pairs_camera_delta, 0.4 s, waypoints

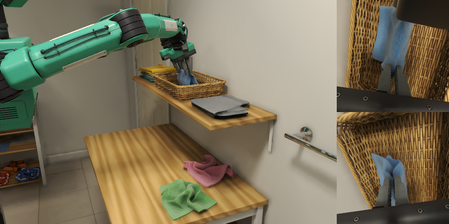R 90 -185 1328, 31 80 52, -86 47 -20, 8. L 55 -207 1423, 40 88 27, -86 46 -22, 8. Base. Camera 679, -2 -95 -30

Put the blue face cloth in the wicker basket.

R: position x=-22 y=+24 z=-1 rotation rx=-1.6 ry=-1.5 rz=+4.5 grip=-3 | L: position x=-22 y=+23 z=-3 rotation rx=-1.6 ry=-1.4 rz=+4.5 grip=-3 | base forward=+0 left=+0 turn_left=+0.0
